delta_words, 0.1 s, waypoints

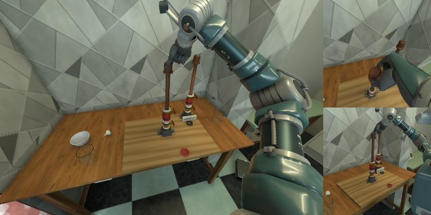R 33 132 515, -45 87 20, 40 0 91, 20, tips 15 22 124, 16 69 126, 7 45 63, -10 43 57, -22 41 51. Base. Head -25 35. Camera 609, 0 58 81, 100 0 0

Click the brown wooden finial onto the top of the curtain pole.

R right 1 up 3 near 1 tipaway 0 close 15t505534488i505466485m500500500r500500500l500501499 B500500500 E503501
